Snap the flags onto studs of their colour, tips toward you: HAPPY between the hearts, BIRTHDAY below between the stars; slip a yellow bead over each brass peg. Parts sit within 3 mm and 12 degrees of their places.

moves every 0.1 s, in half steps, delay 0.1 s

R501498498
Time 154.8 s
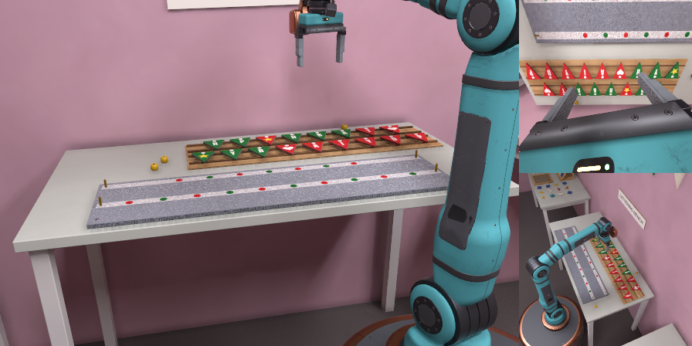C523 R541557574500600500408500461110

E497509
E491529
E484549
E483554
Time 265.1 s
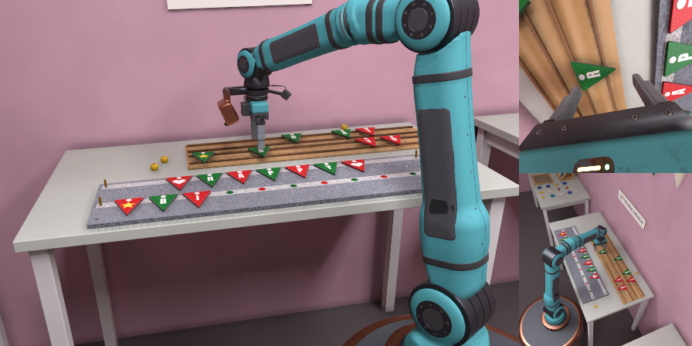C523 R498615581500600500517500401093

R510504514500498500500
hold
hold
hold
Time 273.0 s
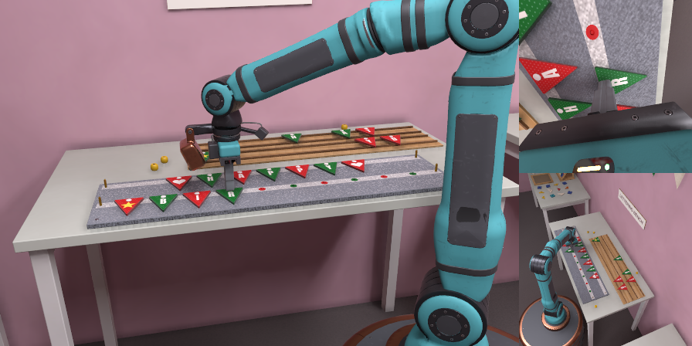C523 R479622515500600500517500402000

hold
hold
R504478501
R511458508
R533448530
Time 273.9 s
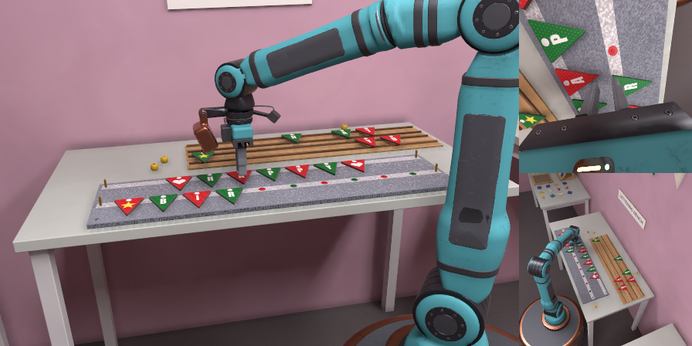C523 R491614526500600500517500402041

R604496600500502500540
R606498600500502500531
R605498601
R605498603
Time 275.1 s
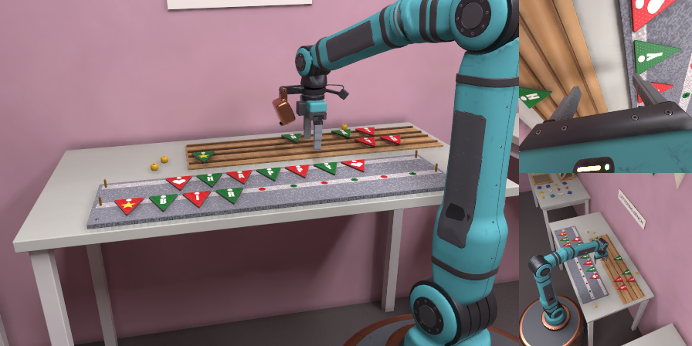C523 R541614576499600499516499401093

R605498602
R605498600502502498500
R605500602
R603500602
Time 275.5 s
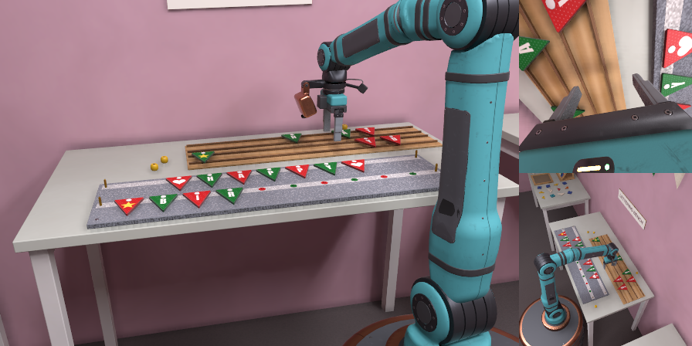C523 R557614593499600500516500401093

R603500601
R604498601
R604498601
R602500601
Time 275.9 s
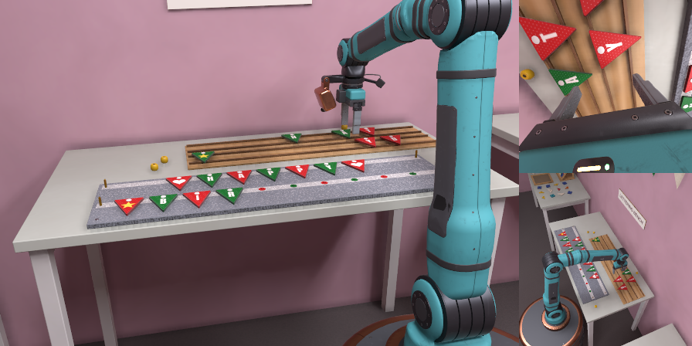C523 R572614607499600500516500401093

R598502598
R582508582
R563512562500502498500
R539510536
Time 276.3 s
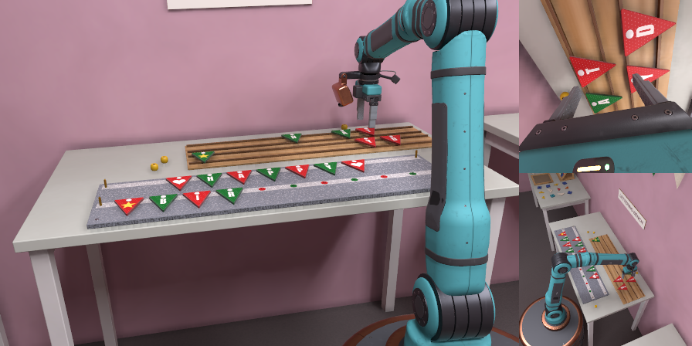C523 R587615623499600500515500401093

hold
hold
hold
hold
hold
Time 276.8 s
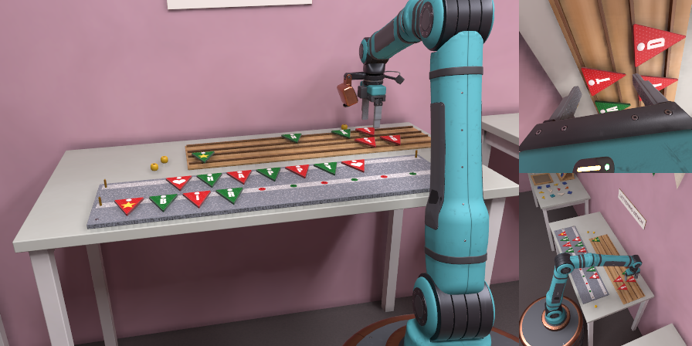C523 R591616626500600500515500401093

R498498498
R497498495
hold
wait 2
R498498498
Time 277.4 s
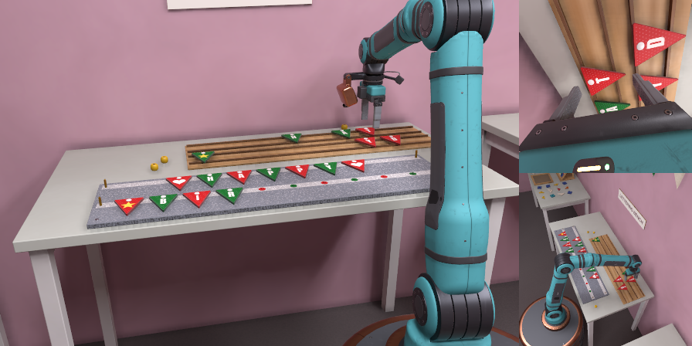C523 R591616626500600500515500401093

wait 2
R498514498
R498532498
R498542498
R498538498
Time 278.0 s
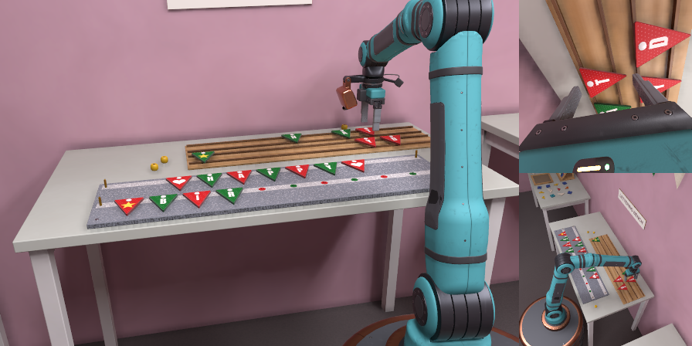C523 R590619626500600500515500401093

R498522498
hold
hold
R500498498500500500460
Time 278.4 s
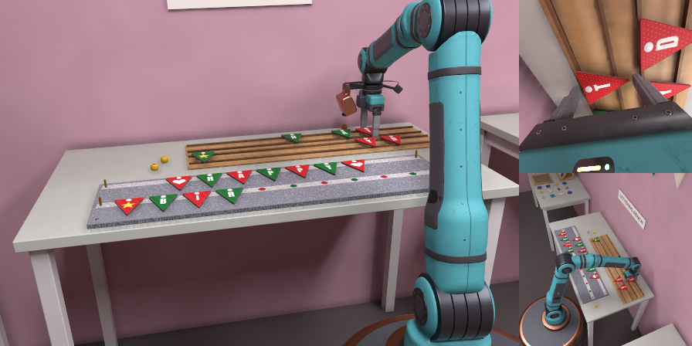C523 R590624626500600500515500401093

R500498498500500500460
R500498498500500500460
R498496498500500500490
R498494498500500500490
R497476495500500500490
R494458489
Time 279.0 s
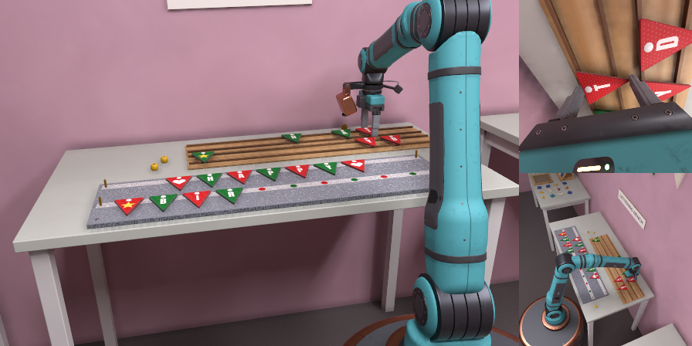C523 R590623626500600500515500401082

R473444464
R451446436
R428460409
R417476393
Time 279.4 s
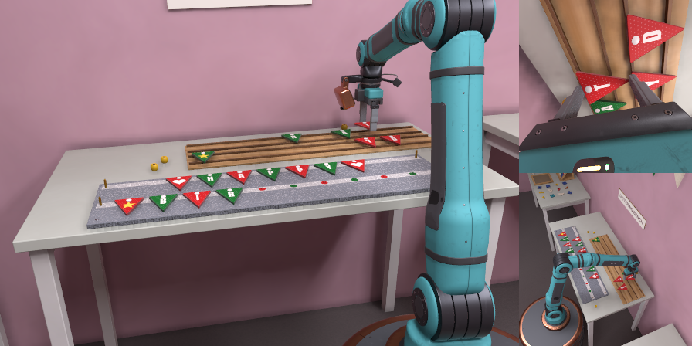C523 R587617622500600500515500401082

R412488386500498500500
R410496384
R410498382
R411498381
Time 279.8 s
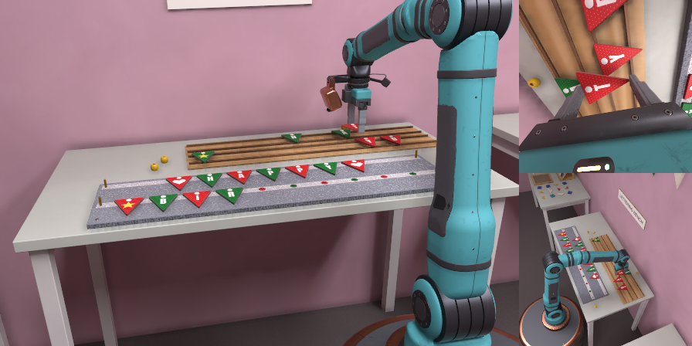C523 R571614602501600500515500401082

R411498381
R409498383
R409498383
R409498383
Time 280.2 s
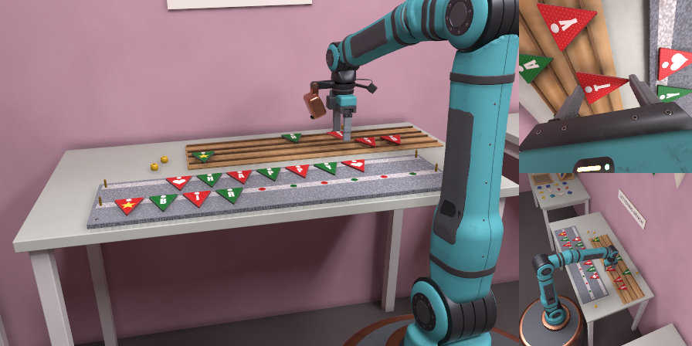C523 R558614585501600500515500401082

R411498381500498502500
R411498381
R411498383
R410498382
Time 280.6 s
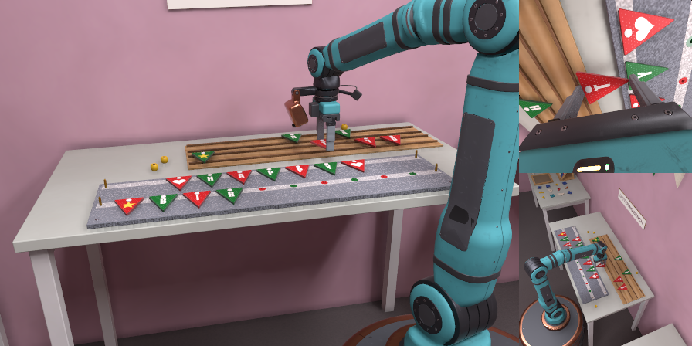C523 R544614566500600501516501401082

R410498384
R410498382
R410498382
R410498382
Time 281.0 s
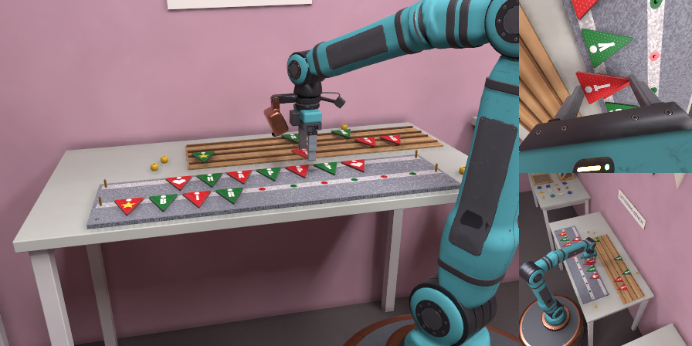C523 R529614547500600501516501401082

R410498382
R410498384498498502500
R412500384
R415506389
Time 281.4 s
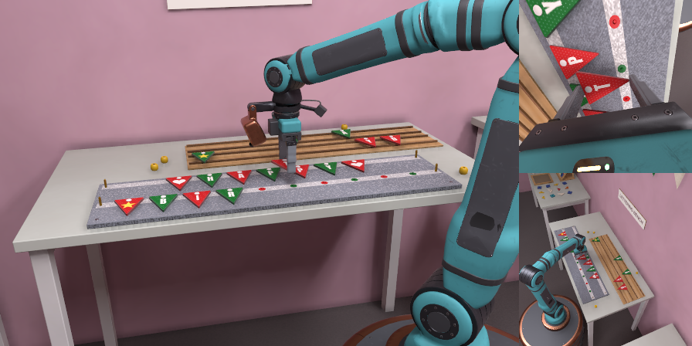C523 R514614528500600501516501401082

R432518409
R450528435
R472524463
hold
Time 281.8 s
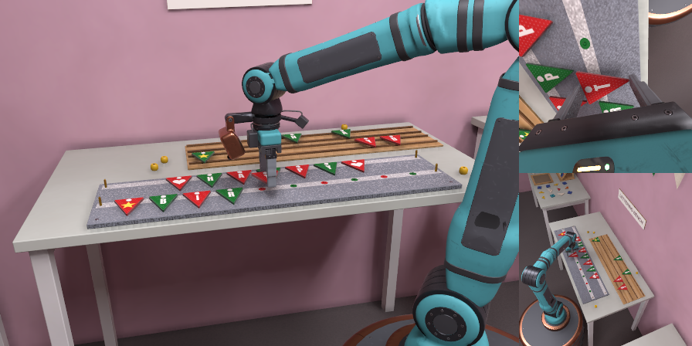C523 R502617513500600500517500402082

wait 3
R502498500
hold
R504498501
R504498501
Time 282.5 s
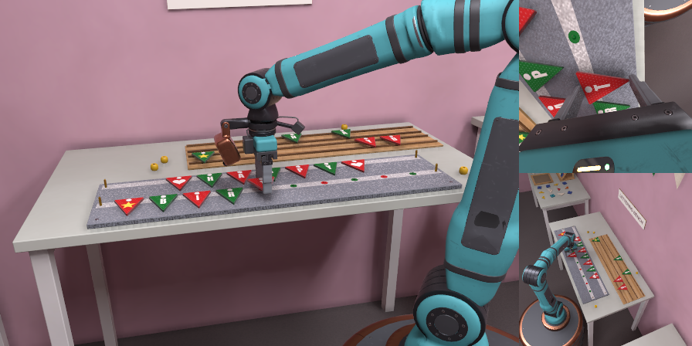C523 R500619511500600500517500401082

R504498501
hold
hold
R502510498
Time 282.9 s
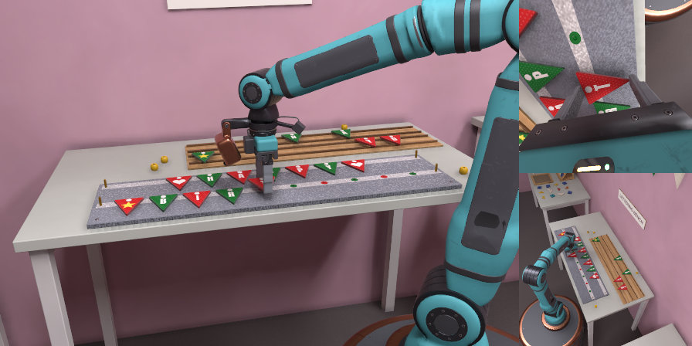C523 R501619511500600500517500401082

R500522498
R500528498
R500526500
R502526500498500500500
